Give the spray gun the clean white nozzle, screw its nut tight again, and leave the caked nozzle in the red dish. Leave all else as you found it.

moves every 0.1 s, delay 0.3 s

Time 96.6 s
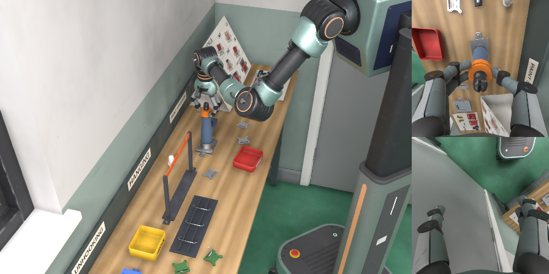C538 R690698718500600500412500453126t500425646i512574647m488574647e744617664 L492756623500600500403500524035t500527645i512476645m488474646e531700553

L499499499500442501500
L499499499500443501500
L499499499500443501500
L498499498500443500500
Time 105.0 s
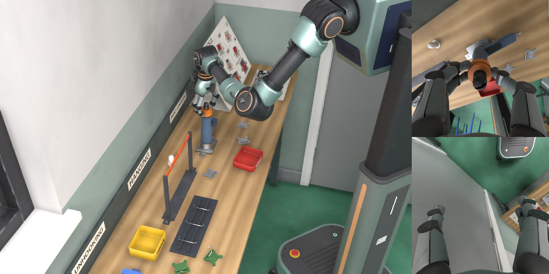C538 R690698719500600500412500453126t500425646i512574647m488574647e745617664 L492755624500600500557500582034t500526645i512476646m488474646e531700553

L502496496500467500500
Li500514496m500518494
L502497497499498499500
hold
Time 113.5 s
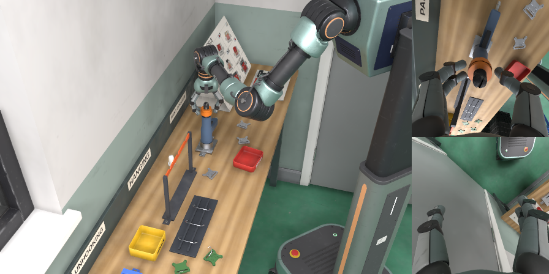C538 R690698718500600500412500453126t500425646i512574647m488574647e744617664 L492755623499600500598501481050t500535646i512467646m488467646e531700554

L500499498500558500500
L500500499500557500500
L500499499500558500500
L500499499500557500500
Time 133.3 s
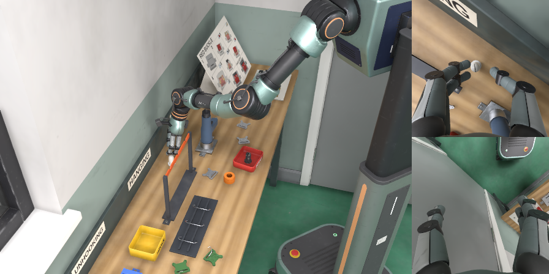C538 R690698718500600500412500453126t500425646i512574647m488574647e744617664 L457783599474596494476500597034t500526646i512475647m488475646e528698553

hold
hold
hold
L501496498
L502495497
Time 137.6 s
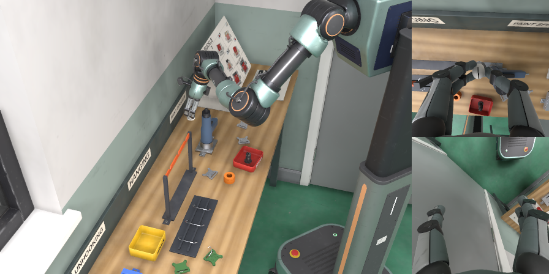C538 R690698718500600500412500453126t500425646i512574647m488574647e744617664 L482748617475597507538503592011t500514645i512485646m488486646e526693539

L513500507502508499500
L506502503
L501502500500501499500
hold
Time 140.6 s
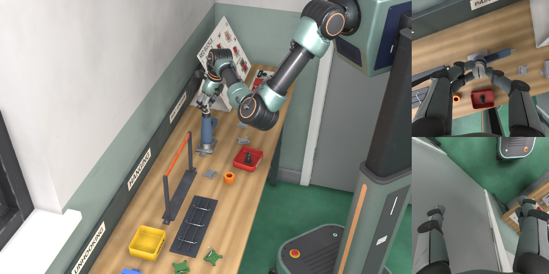C538 R690698718500600500412500453126t500425646i512574647m488574647e744617664 L493750624479597516562500579019t500518645i512481647m488482646e532698539

L509488481498500498500
L512499473497501497500
L514511466497503496500
L515522460496504496500
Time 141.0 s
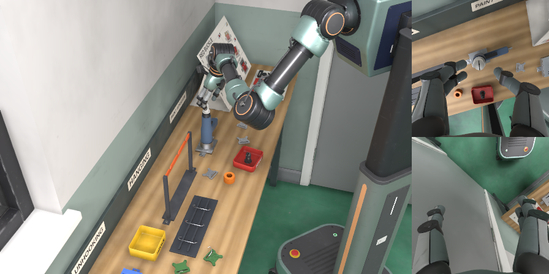C538 R690698718500600500412500453126t500425646i512574647m488574647e744617664 L496743621480597515562501579052t500535645i512466647m488466646e527691534

L515529458495505496500
L515534458495506495500
L515536460496506495500
L514539461496506496500
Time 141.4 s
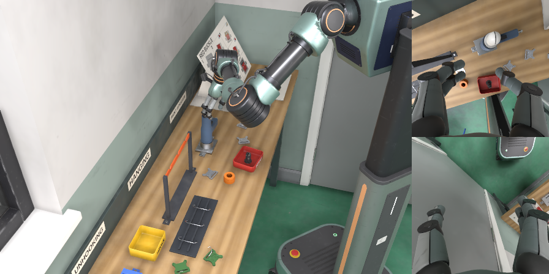C538 R690698718500600500412500453126t500425646i512574647m488574647e744617664 L502749606486598510565502576055t500536645i512465647m488465646e523678521

L514541462496506496500
L513542464497506496500
L512541466497505496500
L511538471497505496500
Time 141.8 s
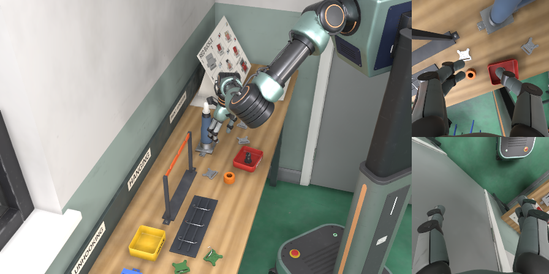C538 R690698718500600500412500453126t500425646i512574647m488574647e744617664 L508765589493600505572502570055t500536645i512464647m488465646e528677514

L509531478498504497500
L505522486
L503514492499501500500
L501506497
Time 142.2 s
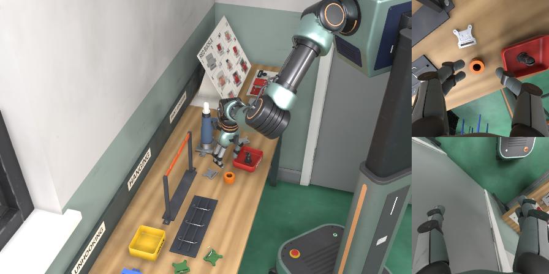C538 R690698718500600500412500453126t500425646i512574647m488574647e744617664 L513782576499600501577500564055t500536645i512464647m488465646e539684511

hold
hold
hold
hold
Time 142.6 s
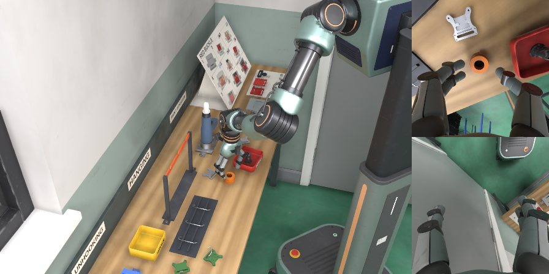C538 R690698718500600500412500453126t500425646i512574647m488574647e744617664 L514788574499600500578500563055t500536645i512464647m488465646e542687512

L500502499
L500505499
L500510499
L500513499
L499514499
L499514499500500499500
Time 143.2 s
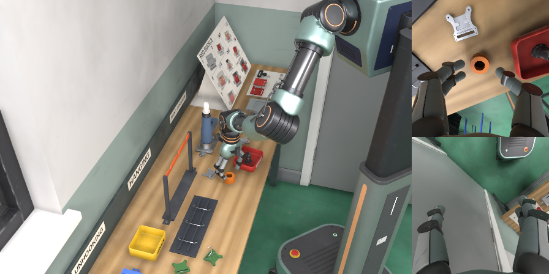C538 R690698718500600500412500453126t500425646i512574647m488574647e744617664 L514789573499600500578500563055t500536645i512464647m488465646e544689513

L500510499
L500505499
L500502499
hold
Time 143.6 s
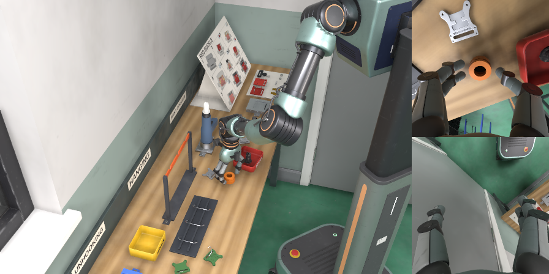C538 R690698718500600500412500453126t500425646i512574647m488574647e744617664 L514795573500600500578500563055t500536645i512464647m488465646e546693516

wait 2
L501500499500501500500t500492500i500508500m500508500
Lt500489500i500512500m500511500
Lt500488500i500512500m500512500
L500499500500499500500t500499500i500501500m500500501
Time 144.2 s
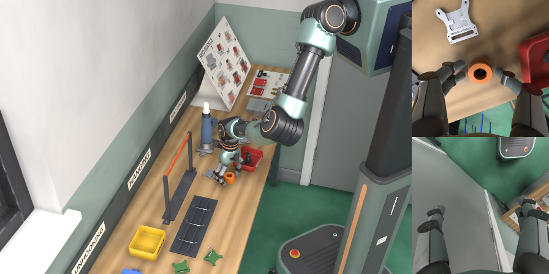C538 R690698718500600500412500453126t500425646i512574647m488574647e744617664 L514796573500600500578500563054t500536645i512465647m488465646e547694516

Lt500495498i500505498m500502499
Lt500486495i500511496m500509497
L500500499t500478492i500518494m500516495
L500499499i500517495m500514496
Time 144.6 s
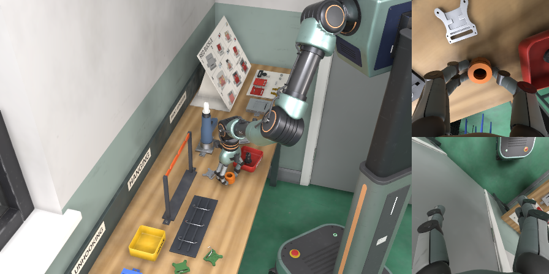C538 R690698718500600500412500453126t500425646i512574647m488574647e744617664 L514796574500600500578500563039t500529646i512472647m488473647e547694517

L500495499t500479493i500518495m500515496
L500490499
L499482502500498501500
L498474506500496501500t500482494i500517495m500513496
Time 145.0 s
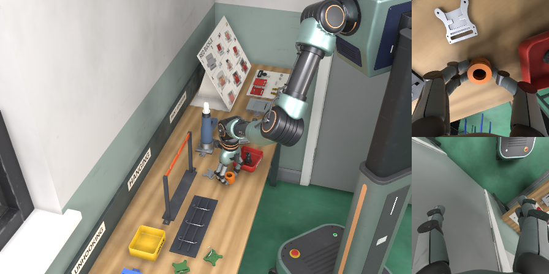C538 R690698718500600500412500453126t500425646i512574647m488574647e744617664 L514796574500600500578500563035t500526644i512473646m488475646e547693516

L496465513500494500500t500486496i500513497m500510498
L494460519499491500500
L492457527498487500500
L490456532499484500500
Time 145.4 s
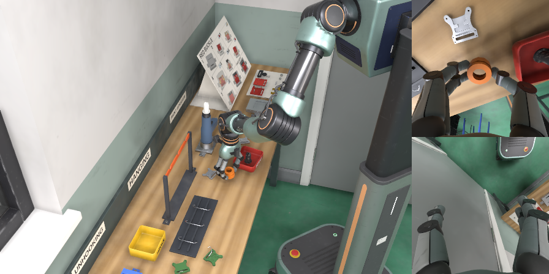C538 R690698718500600500412500453126t500425646i512574647m488574647e744617664 L513788576499600500575501566035t500526644i512473646m488475646e541688513

L489456535499482501500
L489456535499481501500
L488458535499480501500
L487457535500479501500
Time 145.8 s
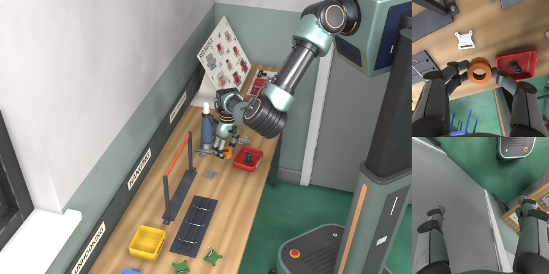C538 R690698718500600500412500453126t500425646i512574647m488574647e744617664 L509770588499600498561502579035t500526645i512473646m488475646e531684518

L485458536500479501500
L484462536501478500500
L482468536502476500500
L480476534502475500500
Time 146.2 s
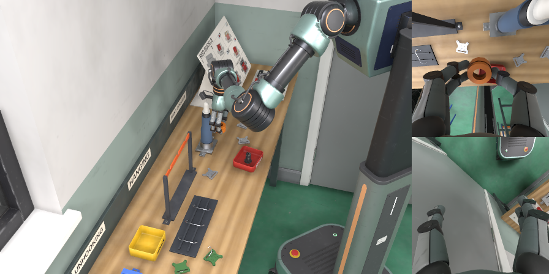C538 R690698718500600500412500453126t500425646i512574647m488574647e744617664 L504752603498600497535504594035t500526645i512473646m488475646e525688530

L482485529502478500500
L485493523502482500500
L490499514501488500500
L495502506501494500500
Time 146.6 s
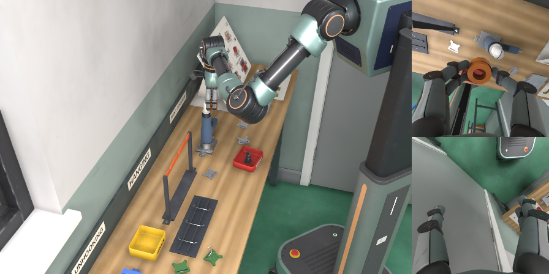C538 R690698718500600500412500453126t500425646i512574647m488574647e744617664 L496739618500600499501501600035t500526645i512473646m488475646e524694547

hold
hold
hold
hold
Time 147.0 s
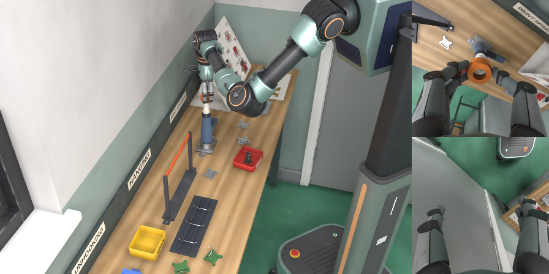C538 R690698718500600500412500453126t500425646i512574647m488574647e744617664 L492739624500600500486500599035t500526645i512473646m488475646e525696552

L500501499
L500504499
L500509499
L500514499
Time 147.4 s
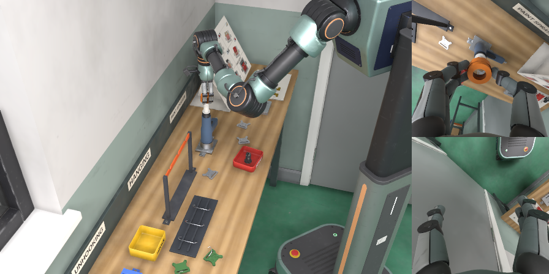C538 R690698718500600500412500453126t500425646i512574647m488574647e744617664 L492739624500600500486500599035t500526645i512473646m488475646e525696552

L501518499
L501521499
L500520500
L500517499
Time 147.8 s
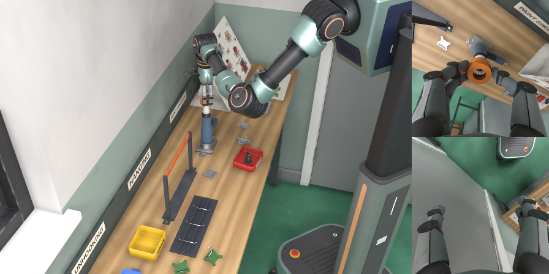C538 R690698718500600500412500453126t500425646i512574647m488574647e744617664 L492744624500600500486500599035t500526645i512473646m488475646e527698553

L500513499
L501510499
L500505499
L500503498
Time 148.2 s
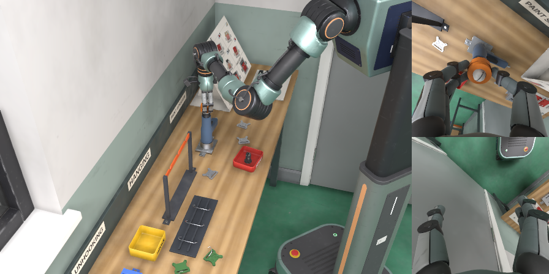C538 R690698718500600500412500453126t500425646i512574647m488574647e744617664 L492753624500600500486500599035t500526645i512473646m488475646e530700554

Lt500485495i500515496m500512496
Lt500483494i500516495m500513496
Lt500480494i500518495m500515496
Lt500479493i500518495
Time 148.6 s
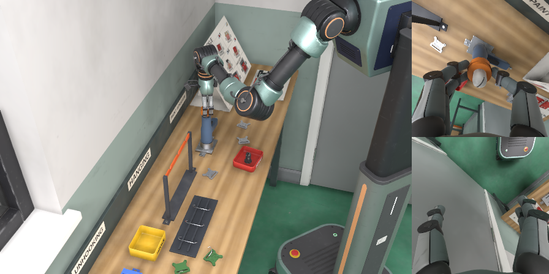C538 R690698718500600500412500453126t500425646i512574647m488574647e744617664 L492755624500600500486500599035t500526645i512473646m488475646e531700554

L500501499500503500500
L500501499500522500500
L500501499500543500500
L500501498500555500500
L500501498501557500500
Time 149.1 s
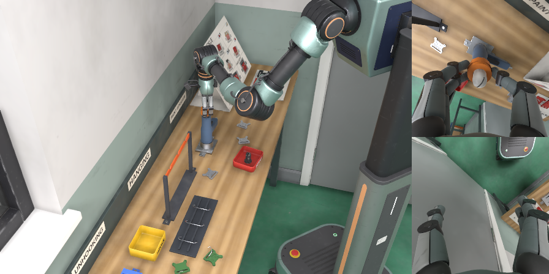C538 R690698718500600500412500453126t500425646i512574647m488574647e744617664 L492755624500600500498500600034t500526645i512473646m488475646e531701554

L500501498501558500500
L500501498500557500500
L500501498500558500500
L500501498500556500500
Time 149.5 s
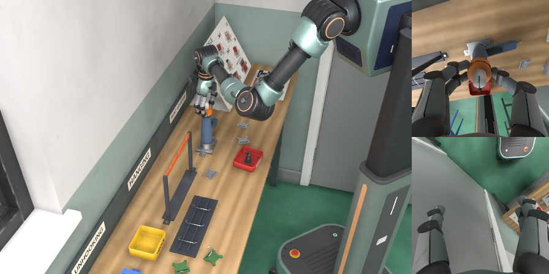C538 R690698718500600500412500453126t500425646i512574647m488574647e744617664 L492755624500600500570500572034t500526645i512473646m488475646e531700554

L500501498500557500500
L499501498500557500500
L499501498500557500500
L499501498500557500500
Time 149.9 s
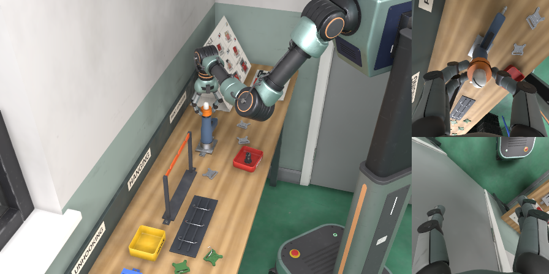C538 R690698718500600500412500453126t500425646i512574647m488574647e744617664 L492755623499600500600501497034t500526645i512473646m488475646e531701554

L499501498500557500500
L499501498500557499500
L499501498500558499500
L499501498500558500500
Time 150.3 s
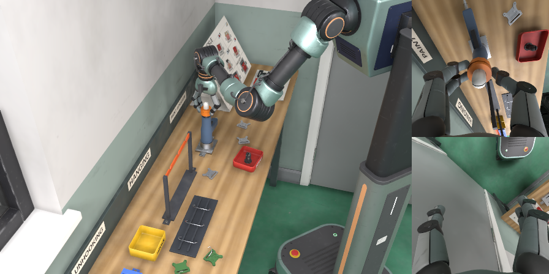C538 R690698718500600500412500453126t500425646i512574647m488574647e744617664 L492755623499600500566501425034t500526645i512473646m488475646e531700553

L499501499500557500500
L499501499500557500500
L499501499500556500500
L499501499500558500500
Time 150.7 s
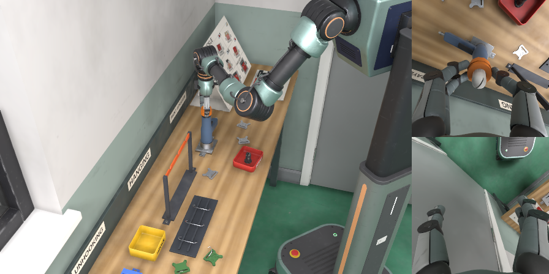C538 R690698718500600500412500453126t500425646i512574647m488574647e744617664 L492755623500600500489500401034t500526645i512473646m488475646e530700553

L499501499500557500500
L499501499500558500500
L500501499500557501500
L500501499500558501500
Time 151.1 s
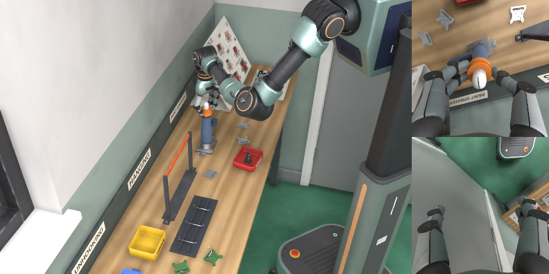C538 R690698718500600500412500453126t500425646i512574647m488574647e744617664 L491755623500600501420500440034t500526645i512473646m488475646e530700554

L500501499500556500500
L500501499499557500500
L500501499500557500500
L500501499500553500500
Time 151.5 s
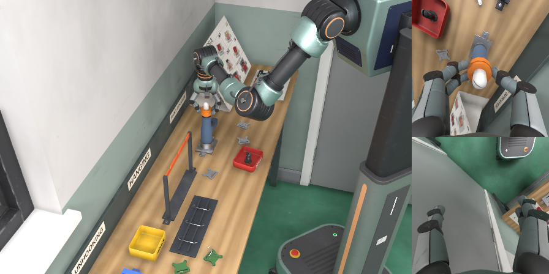C538 R690698718500600500412500453126t500425646i512574647m488574647e744617664 L492755624500600501402500517034t500526645i512473646m488475646e531700554

L500501499500534501500
L500500499500514501500
hold
hold
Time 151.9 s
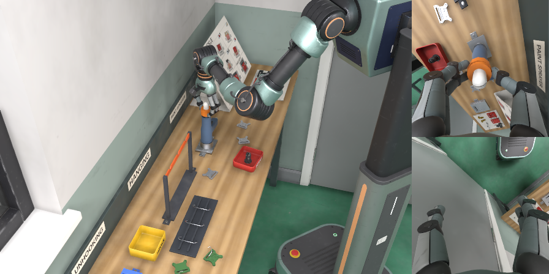C538 R690698718500600500412500453126t500425646i512574647m488574647e744617664 L492755624500600500435500576034t500526645i512473646m488475646e531701555

L499500498500499500500t500485495i500514496m500512497
L500499498500498500500t500495499i500505499m500504499
L500499497500496500500t500501500i500499500m500499500
L500498497500491500500t500502500i500498500m500498500
